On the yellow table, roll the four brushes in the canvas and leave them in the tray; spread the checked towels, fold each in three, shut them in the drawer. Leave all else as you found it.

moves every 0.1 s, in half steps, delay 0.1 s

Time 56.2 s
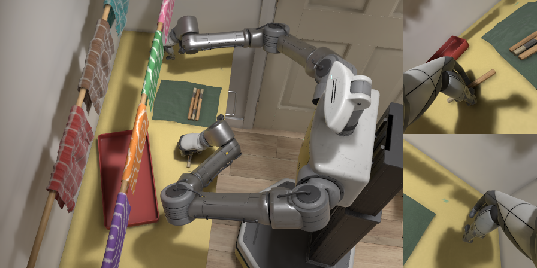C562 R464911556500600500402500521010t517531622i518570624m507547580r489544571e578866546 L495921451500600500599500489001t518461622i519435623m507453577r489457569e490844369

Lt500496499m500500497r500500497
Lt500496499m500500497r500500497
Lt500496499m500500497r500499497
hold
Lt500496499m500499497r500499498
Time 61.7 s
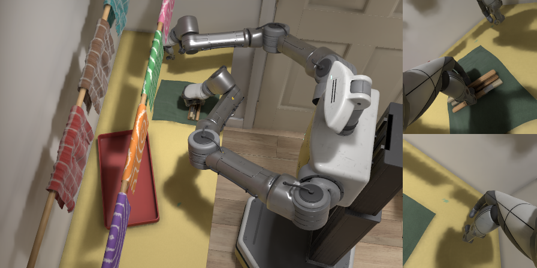C562 R464911556500600500402500521010t517531622i518570624m507547580r489544571e578866546 L498917504500600500599500484002t518461622i519435623m507452569r489454562e508843414

Lt500501500
Li500499499
Lt500501500i500499500
Lt500503500i500497500
Lt499504500i499496500
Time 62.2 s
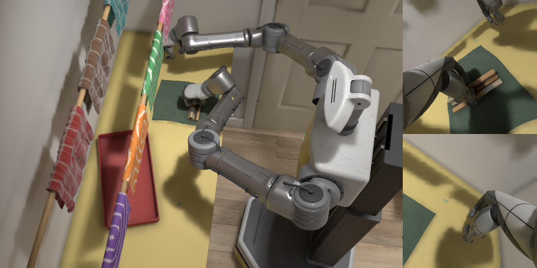C562 R464911556500600500402500521010t517531622i518570624m507547580r489544571e578866546 L498917504500600500599500484004t518463622i518434623m507452569r489454562e508843414

Lt499505500i499497500m500501504r500501503
Li500499500m500500506r500501505
Lm500500507r500501506
Lm500500506r500501505
Lm500501505r500502504
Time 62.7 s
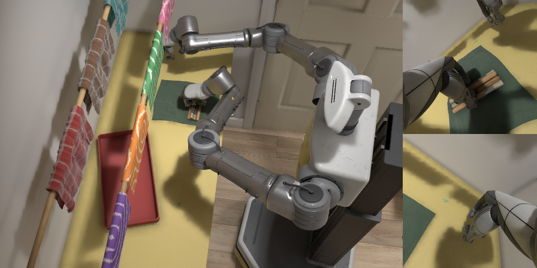C562 R464911556500600500402500521010t517531622i518570624m507547580r489544571e578866546 L498917504500600500599500484011t517468622i518430623m507452575r489455567e508843414

Lr500501503
hold
Lr500500501
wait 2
L501492498
L501486498
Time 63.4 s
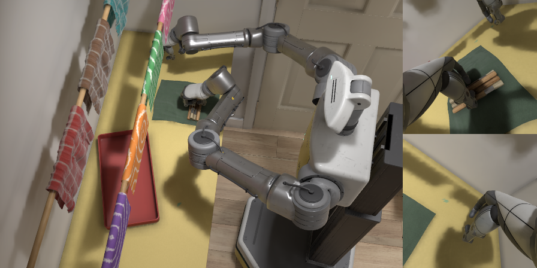C562 R464911556500600500402500521010t517531622i518570624m507547580r489544571e578866546 L498917504500600500599500484010t517468622i518430623m507453580r489456571e508843414

L501480496
L501476496
L501476494e496486501
L502478491e493484498
L501482479500504500500e484486483
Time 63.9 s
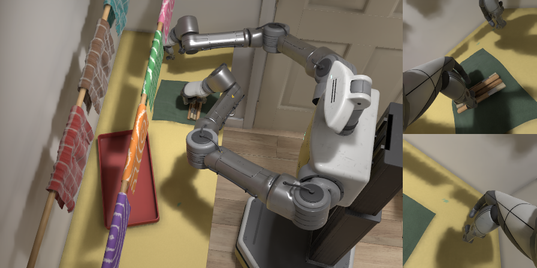C562 R464911556500600500402500521010t517531622i518570624m507547580r489544571e578866546 L498912503500600500599500484010t517468622i518430623m507453580r489457571e507840413

L502484465500508500500
L502484440500510500500
L503486419500510500500
L502488405500510500500e454488418
L503490401500512498500e457486414
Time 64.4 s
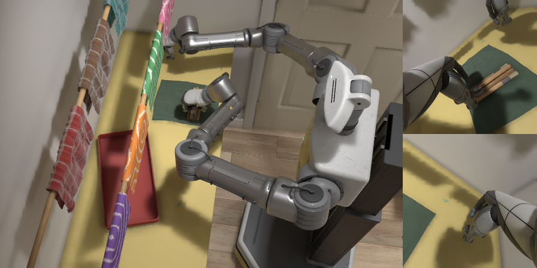C562 R464911556500600500402500521010t517531622i518570624m507547580r489544571e577866546 L498908490499600500597501477011t517468622i518430623m507453580r489457571e499838402

L502492403500512498500e464490416
L501498409498512499500e470494417
L500498416498514499500e475490420
L501500418500516498500e479490419
L501500418500516500500e482490416
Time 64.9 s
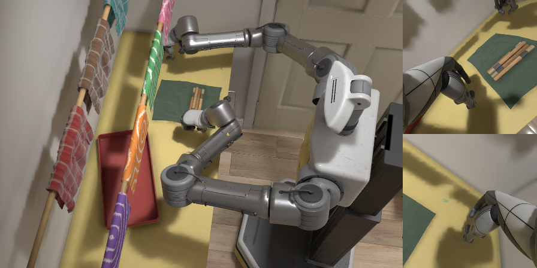C562 R464911556500600500402500521010t517531622i518570624m507547580r489544571e578866546 L498907467500600500594500465011t517468622i518430623m507453580r489457571e489834379

L501500418500516500500e486488417
L499500418498516500500e488482416
L499500420498518499500
L497500420500518498500
L499502418500516498500
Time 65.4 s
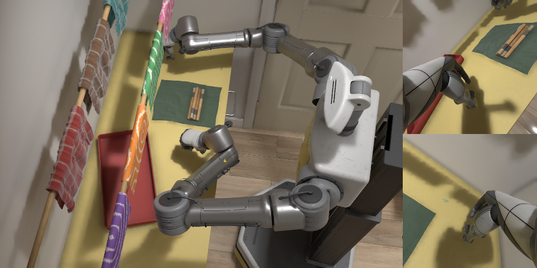C562 R464911556500600500402500521010t517531622i518570624m507547580r489544571e578866546 L498907446500600500587500451011t517468622i518430623m507453580r489457571e486831357

L499504418500516500500e508484412
L498504422500516500500
L499502434500512500500
L499502453500508498500
L500500475
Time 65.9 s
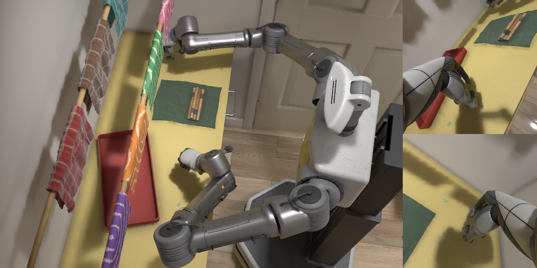C562 R464911556500600500402500521010t517531622i518570624m507547580r489544571e578866546 L497908427500600501581501441011t517468622i518430623m507453580r489457571e488828334

L500500490498502500500
hold
hold
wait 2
Rt500499501i500501502m500500502
Rt498493507i499511508m499499511r500499506
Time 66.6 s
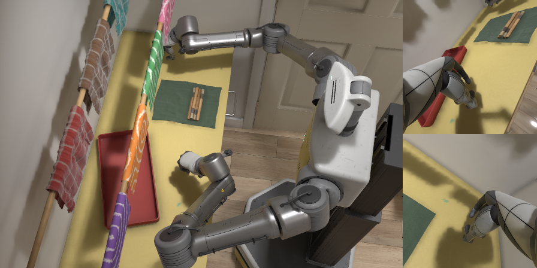C562 R464911556500600500402500521010t517531622i518570624m507547580r489544571e578866546 L497908425500600500580500439011t517468622i518430623m507453580r489457571e489827331

Rt495478512i501525512m498514535r499500526
Rt493466510i504535509m498544550r498529554
Rt494468504i505529502m499558542r499559553
Ri506512499m501546519r501560532
Rt499490498i504505499m502525502r501538507
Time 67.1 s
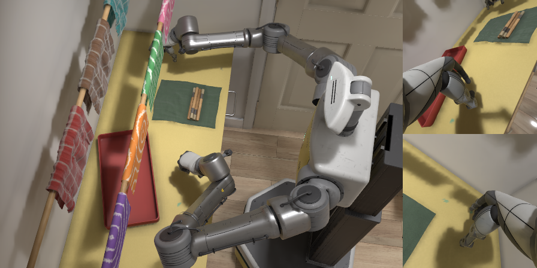C562 R464911556500600500402500521080t510499635i521607636m504584632r488568625e578866546 L497908425500600500580500439011t517468622i518430623m507453580r489457571e489827331

Rm502513500r501518498
Rm501508500r500511498
Rr500507499
R508494492500500502500t501505501i500499500m500493500r500496500
R520488481501500504500t501509501i500495500m500489500r500490500
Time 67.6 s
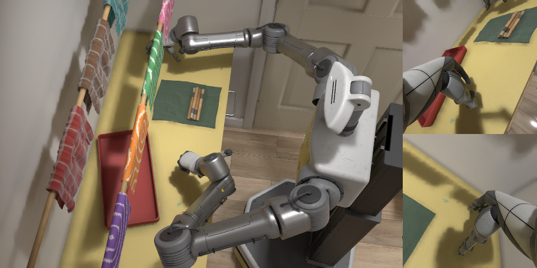C562 R464911556500600500402500521103t509490633i525610635m507612635r489613631e578866546 L497908425500600500580500439011t517468622i518430623m507453580r489457571e489827331

R538480468501500506500t502511501i500493500m500488500r500488500
R551474455502498508500t501509500i500495499m500496500r500496500
R559474447502498508500t500503500m500497500r500496500
R563476444502498510500t500499500i500505499m500499500
R562480442500498510500t500504500i500502500m500496500
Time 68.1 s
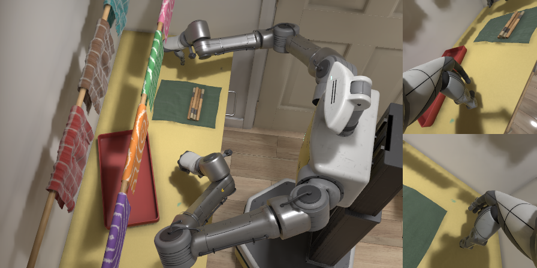C562 R474906547494600502402494521081t511503634i524600636m507601635r489601631e589869549 L497908425500600500580500439011t517468622i518430624m507453580r489457571e489827331

R562482442500496508500t500500499m500499500
R563486444500496508500t500501500i500497500
R563490444500498510500t500499500
R564494441500498510500i501498499
R566498439503498514500i500497500
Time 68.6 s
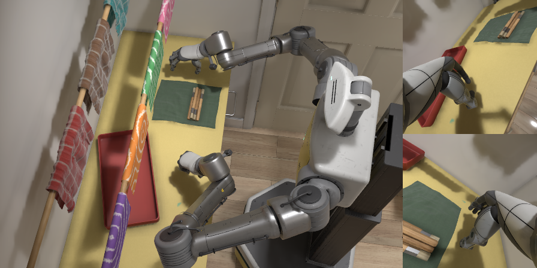C562 R489902533485599503403484519081t511503634i524601636m507599635r489599631e606875549 L497908425500600500580500439011t517468622i518430623m507453580r489457571e489827331

R571502436504498516500t500502500i500501500m500499500
R576504432502498518500t500508501i500499501m500498500
R578508430503498520500t500501500i500500499m500499500e587544452
R578512430503498520500t500503500i500496500m500499500
R572514433503498520500t500503500i500496500m500499500
